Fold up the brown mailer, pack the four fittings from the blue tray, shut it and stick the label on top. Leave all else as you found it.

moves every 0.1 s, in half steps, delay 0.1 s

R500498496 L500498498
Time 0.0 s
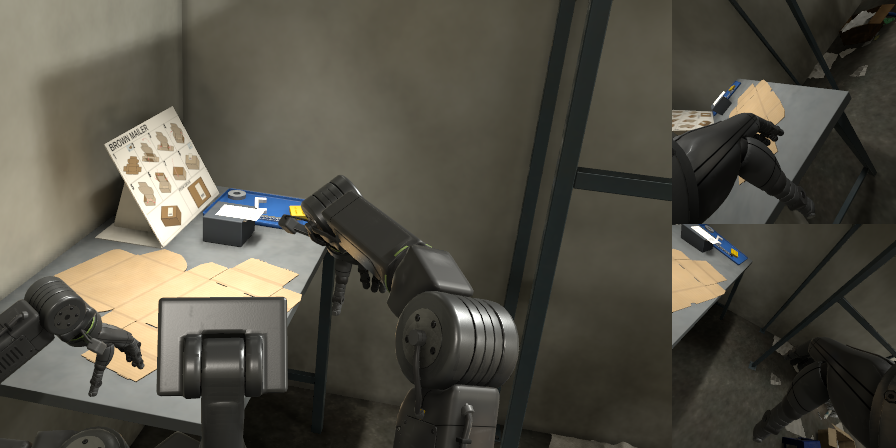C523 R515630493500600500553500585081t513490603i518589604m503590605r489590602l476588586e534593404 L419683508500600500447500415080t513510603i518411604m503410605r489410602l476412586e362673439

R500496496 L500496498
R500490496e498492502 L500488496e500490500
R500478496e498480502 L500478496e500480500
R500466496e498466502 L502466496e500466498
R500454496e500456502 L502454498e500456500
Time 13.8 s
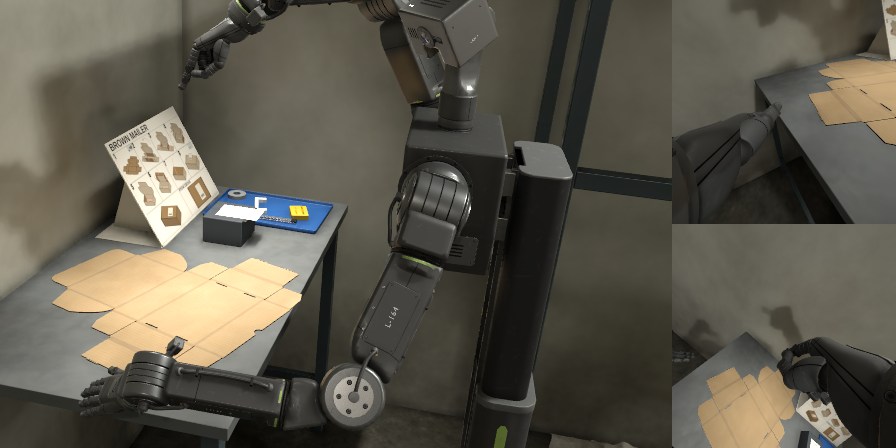C523 R452569558500600500402500517000t528565579i524589604m504534554r492531550l481532545e528531610 L426695509520585549594497466023t546413562i522382584m503372586r486378582l467396571e516659472

L428496689468550522500e373452591
L436484660464546523500i501496495e388442584
L440474628460542525500e400436577
L445470598460536527500e415434568
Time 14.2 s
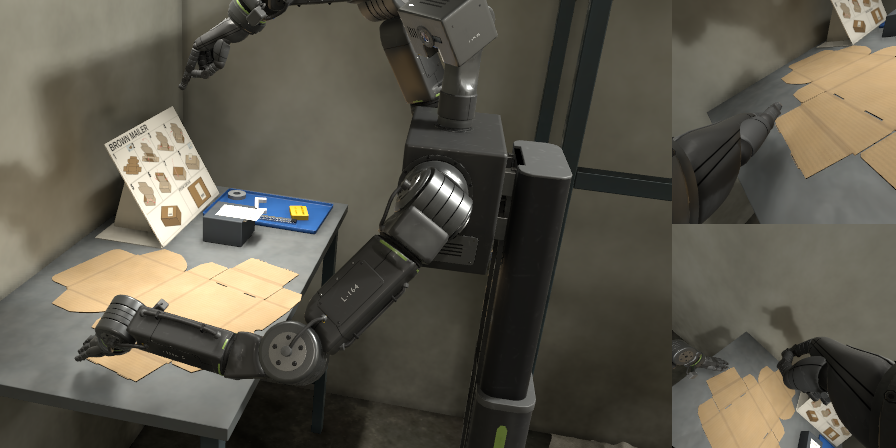C523 R452569558500600500402500517000t528565579i524589604m504534554r492531550l481532545e528531610 L414695539522594527581498441022t546413562i522383586m503372586r486378582l467396571e495653487

L450466575462532525500e433436559
L458466553468526524500e446444548
L465468536472518520500e459452539
L474474522481512517500e472466528
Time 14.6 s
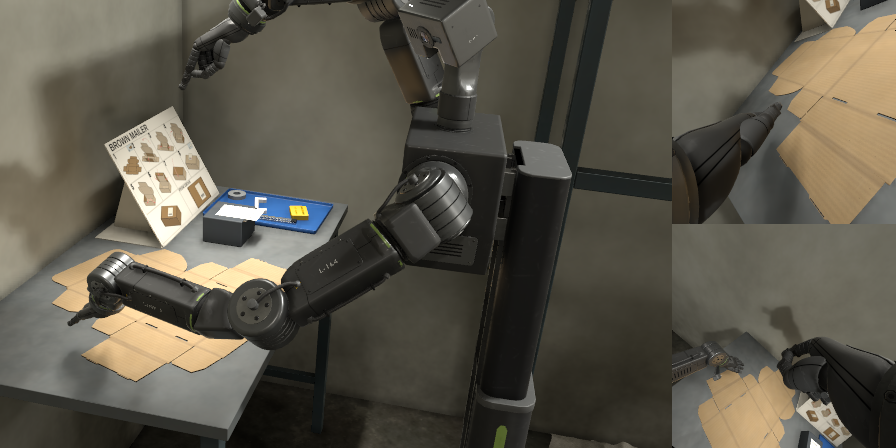C523 R452569558500600500402500517000t528565579i524589604m504534554r492531550l481532545e528531610 L405691551512599504570494428023t546413562i522382585m503372586r486378582l467396571e482643497

L485482513487508511500e483476519
hold
L500496502
hold
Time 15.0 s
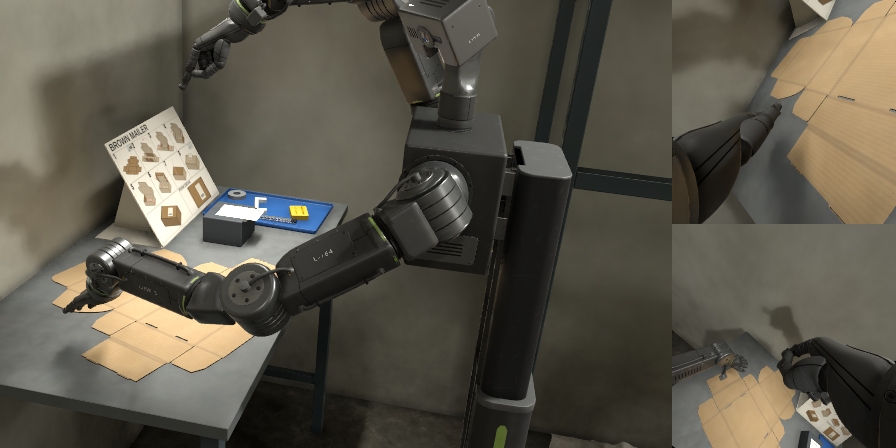C523 R452569558500600500402500517000t528565579i524589604m504534554r492531550l481532545e528531610 L402688552506600496567493426023t546413562i522382585m503372586r486378582l467396571e479638500

hold
hold
hold
L504498502
L506496502
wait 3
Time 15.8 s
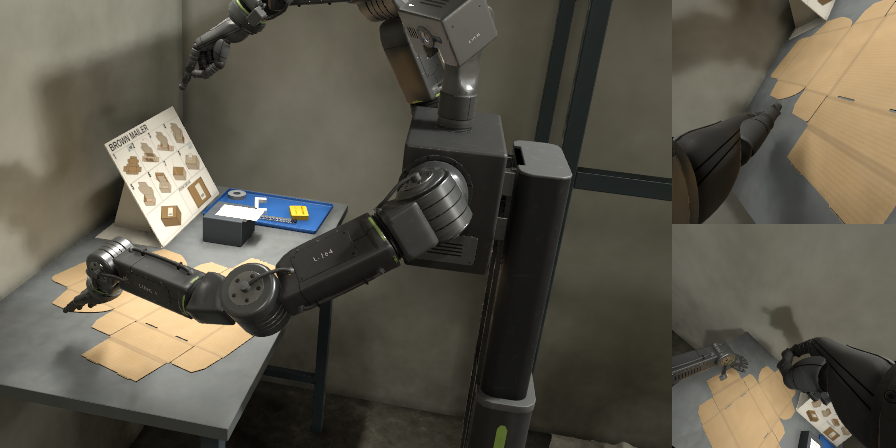C523 R452569558500600500402500517000t528565579i524589604m504534554r492531550l481532545e528531610 L402688552506600496567493426023t546413562i523382584m503372586r486378582l467396571e479638500

hold
R504500500498500500500 L504498502i500498497
R504508494494498498500 Li499500500
R505520482486498493500
R509534465477496486500
R512546447465496479500 Li500500499
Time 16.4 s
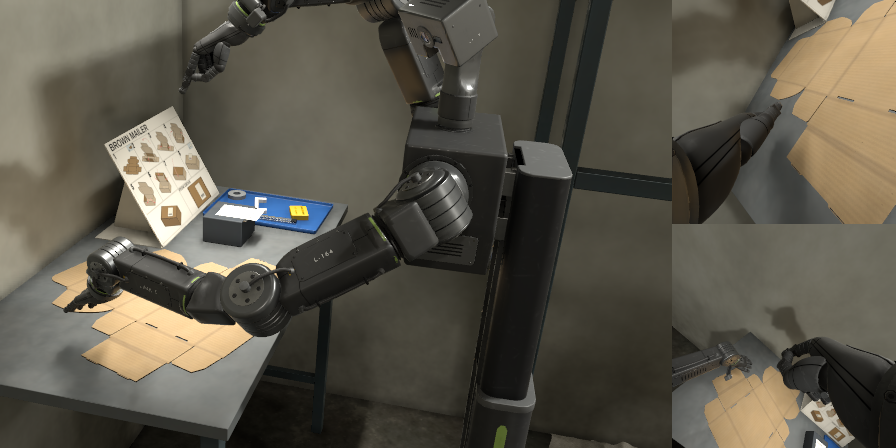C523 R453571556502600496401503516000t528565579i524589604m504534554r492531550l481532545e527532610 L402688553506600496567493426023t546413562i522383585m503372586r486378582l467396571e479638500

R519556429452494470500e440536526
R526558416441496464500e429548533
R537556404429498455500e419560540 Li501497496
R546546397420502444500e415572544 Li501495494
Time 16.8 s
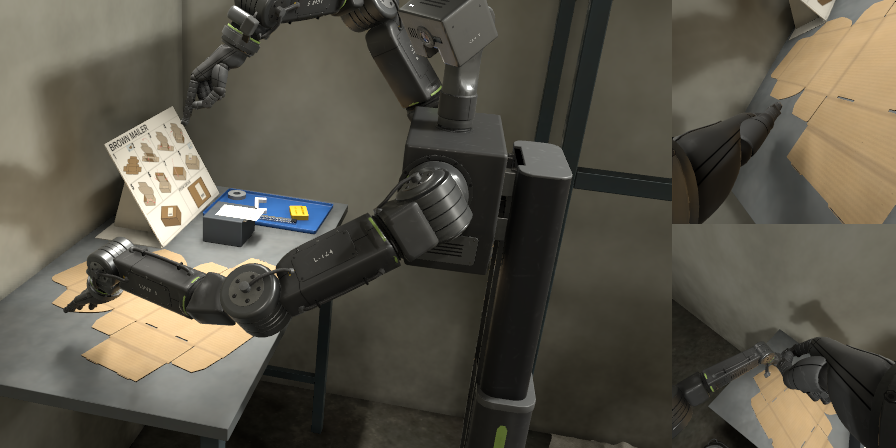C523 R456580543519594470403523510000t528565579i524589604m504534554r492531550l481532545e519536613 L402688553506600496567493426022t546413562i521385587m503372586r486378582l467396571e479638500

R552528396409508431500e410586548
R553504402402514421500e406604551
R548476415396520408500e410620556
R533448436395526396500e414638558
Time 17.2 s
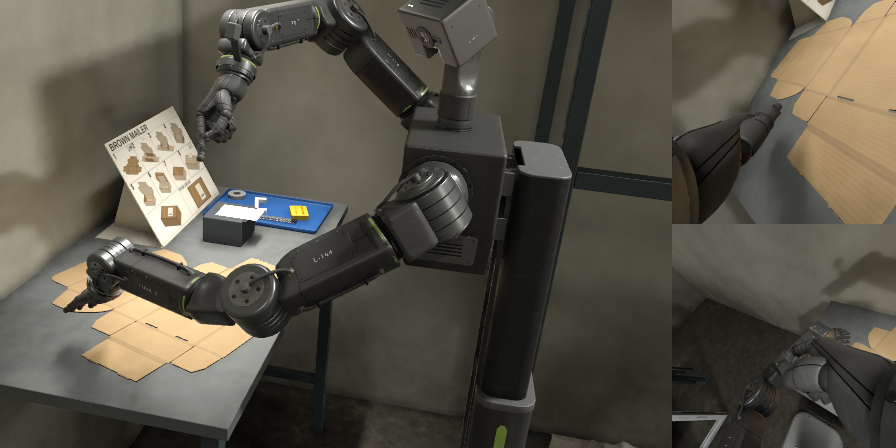C523 R465583524546555430419559493000t528565579i524589604m504534554r492531550l481532545e506548620 L402688553506600496567493426023t546413562i522382585m503372586r486378582l467396571e479638500

R508424467392530382500e421658560
R478412504393534370500e433672561
R440410548394534358500e451686563
R401424591395534350500e470696558
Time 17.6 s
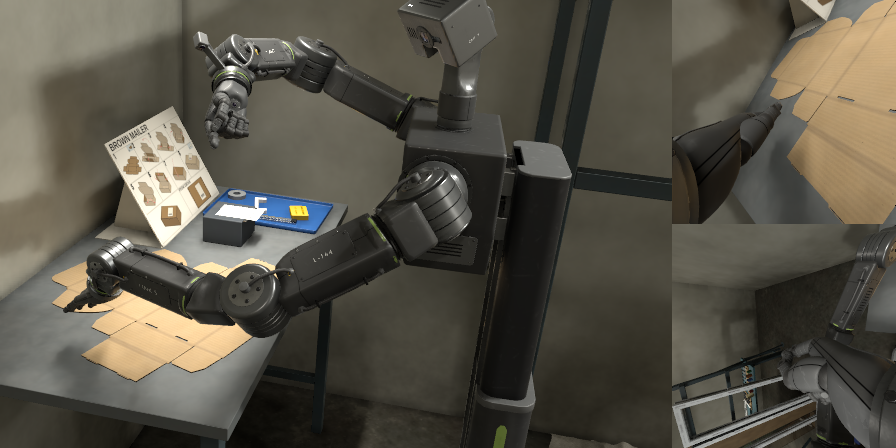C523 R465569517541474413465584459000t528565579i524589604m504534554r492531550l481532545e493571630 L402688553506600496567493426023t546413562i522382584m503372586r486378582l467396571e479638500

R368452635395532344500e492704558
R343494673395532340500e516710557
R330544708396528338500e538710551
R333598732395526340500e563706547
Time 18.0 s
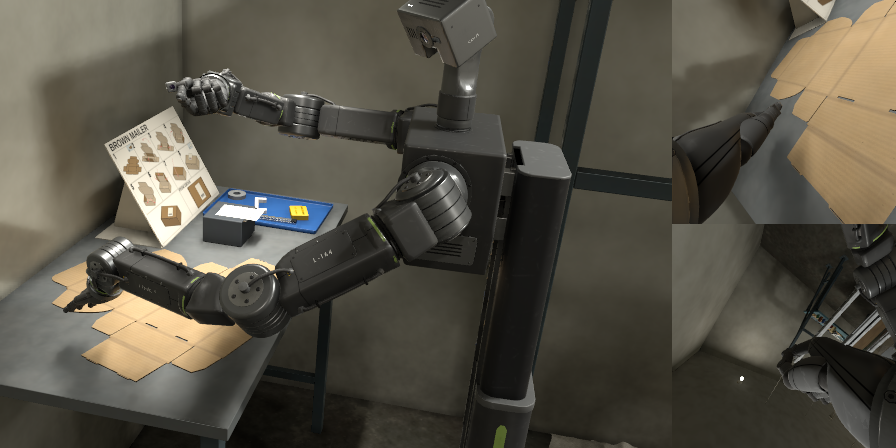C523 R442559539474421445519552417000t528565579i524589604m504534554r492531550l481532545e490602640 L402688553506600496567493426023t546413562i522382584m503372586r486378582l467396571e479638500

R346650747393524344500
R373698755395526350500
R407734758394528358500
R447760757397532368500
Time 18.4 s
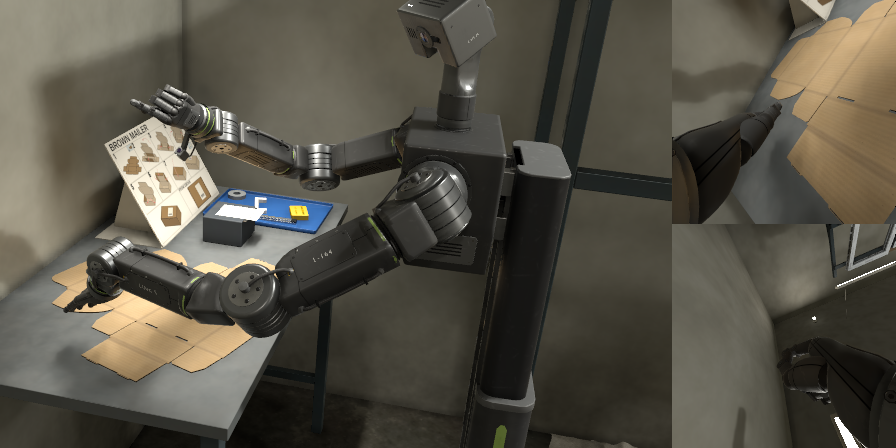C523 R414585581410457493519476405000t528565579i524589604m504534554r492531550l481532545e501633648 L402688553506600496567493426023t546413562i522382584m503372586r486378582l467396571e479638500

R490770752401538376500
R528772741406542387500 Li500500499
R566762725413546395500
R597744706423548404500 Li500500499
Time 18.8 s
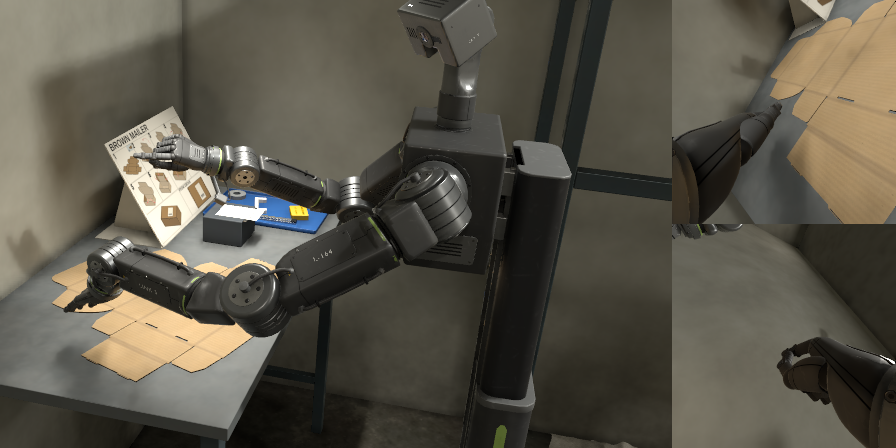C523 R412630622405529516468432434000t528565579i524589604m504534554r492531550l481532545e524654654 L402688553506600496567493426023t546413562i522382585m503372586r486378582l467396571e479638500

R621718685430546413500 Li501497496
R633688660439546423500
R636658636447542434500e611514514
R632630612454540442500 Li500497496
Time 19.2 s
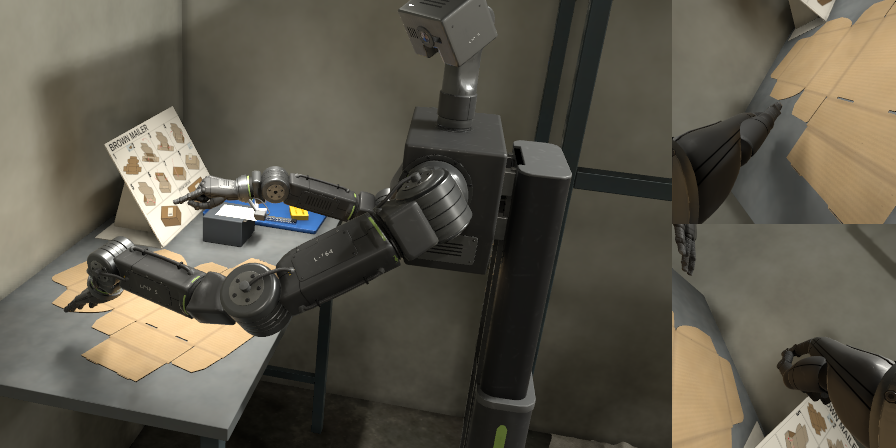C523 R431667652435575515425440474000t528565579i524589604m504534554r492531550l481532545e547662658 L402688553506600496567493426023t546413562i522383585m503372586r486378582l467396571e479638500

R624604591461534451500
R609580572469530458500
R590560555478524466500
R569540539484518475500
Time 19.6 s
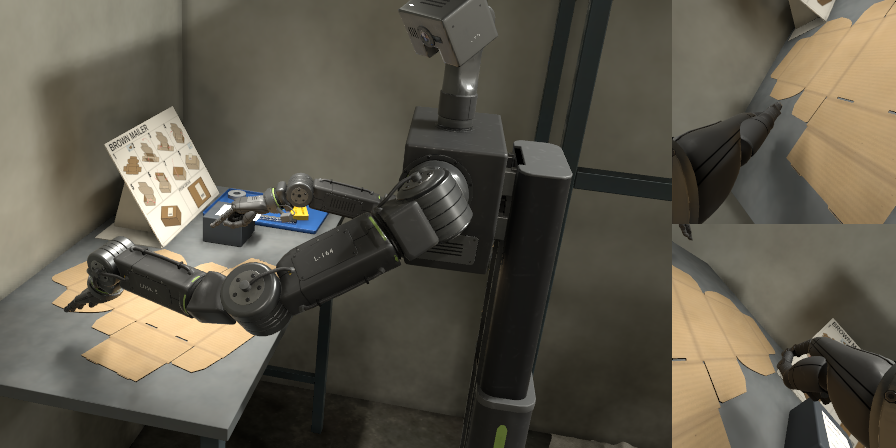C523 R451685667460592506408460501000t528565579i524589604m504534554r492531550l481532545e563662660 L402688553506600496567493426023t546413562i522382585m503372586r486378582l467396571e479638500

R546524525491512483500
R525510512495508492500
R512502505
hold
